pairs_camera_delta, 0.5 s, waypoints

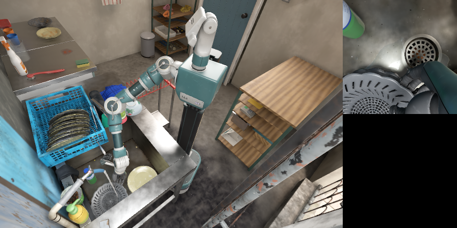R -358 451 1115, -23 97 3, -15 -6 99, 23, tips 15 37 125, 21 76 126, 4 73 125, -13 68 122, -28 59 110. Base. Camera 1251, 9 -66 -75

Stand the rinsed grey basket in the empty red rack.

position x=+0 y=+5 z=-3 rotation rx=-0.6 ry=+1.0 rz=+0.8 grip=-19 thumb thumb_x=+2 thumb_y=+18 thumb_z=-7 index index_x=+0 index_y=-10 index_z=-2 middle middle_x=+0 middle_y=-4 middle_z=-1 ring ring_x=+0 ring_y=-1 ring_z=-1 little little_x=+1 little_y=+12 little_z=+0 | base forward=+0 left=+0 turn_left=+0.0
